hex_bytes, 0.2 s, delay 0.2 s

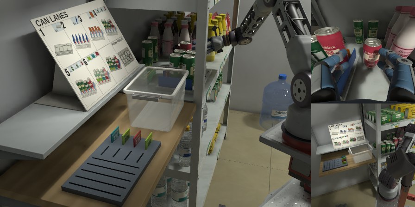R 203 496 1669, -94 31 13, 14 -1 99, 75, tips 19 -46 146, 18 45 146, -18 45 146, -18 -45 146. Base. Camera 600, 0 44 90, 100 1 0

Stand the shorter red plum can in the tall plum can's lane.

7F181A8407DC7F281667E800800800800800800800800800800800800800800800
